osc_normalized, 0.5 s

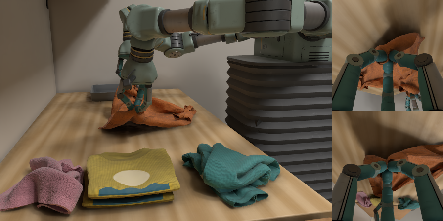R 583 -104 116, 6 26 -96, -89 46 7, 2, tips 0 -10 144, 8 4 143, -8 4 143. L 584 157 89, 9 -34 -93, 99 11 6, 2, tips 0 10 144, 8 -4 143, -8 -3 143. Base. Camera 643 1003 289, -16 -96 -24, -99 17 0

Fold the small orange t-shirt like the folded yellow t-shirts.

[0.043, -0.267, -0.136, 0.150, -0.044, 0.060, 0.79, 0.000, 0.000, 0.000, 0.000, 0.000, 0.000, 0.000, 0.000, 0.000, 0.017, 0.019, -0.033, -0.060, 0.002, 0.000, 1.00, 0.000, 0.000, 0.000, 0.000, 0.000, 0.000, 0.000, 0.000, 0.000, 0.000, 0.000, 0.000]
